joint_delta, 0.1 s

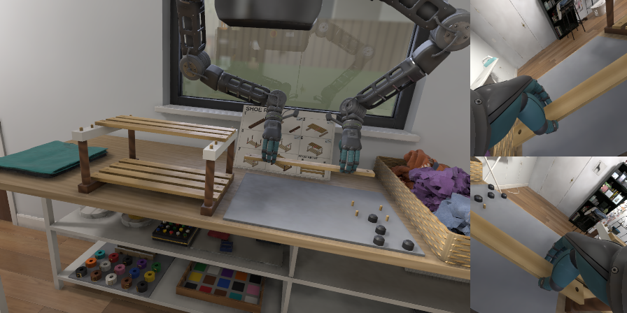R joints -26 10 -82 88 -63 -77 98, 5 76 119, 0 1 -100, 100 0 0, 35, tips 15 19 125, 22 69 126, 4 69 125, -12 70 121. L joints -1 69 -111 110 -63 -70 137, 6 326 120, 0 0 -100, -100 1 0, 35, tips 15 -21 124, 20 -70 125, 4 -71 125, -13 -71 121. Torso joints 709. Base. Camera 988 116 426, -94 -17 -31, -21 98 8

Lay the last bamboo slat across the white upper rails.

R511529527610533485412485t502522495i499487497m500493498r500498499 L535565525603535530441485t502478494i501512497m500507498r500503499 B500500500
